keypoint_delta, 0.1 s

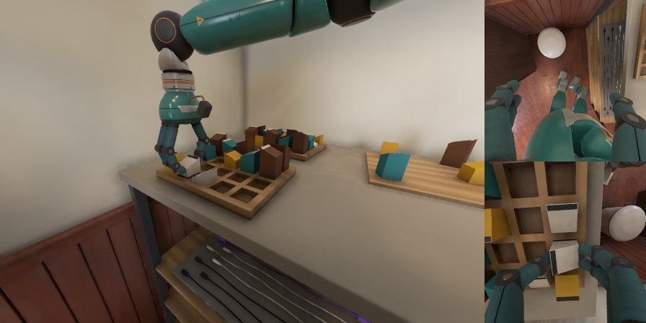R -123 127 344, -1 100 0, -58 0 -81, 33, tips 0 -25 145, 12 25 147, -12 25 146. L -236 -90 15, -1 100 1, 71 0 70, 126, tips 0 75 145, 12 -74 147, -12 -74 147. Base. Head -26 20. Camera 976, 0 34 94, 100 0 0

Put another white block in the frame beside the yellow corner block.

R500506500492500488508500512t500510497i500492498m500493498 L500500500 B500500500
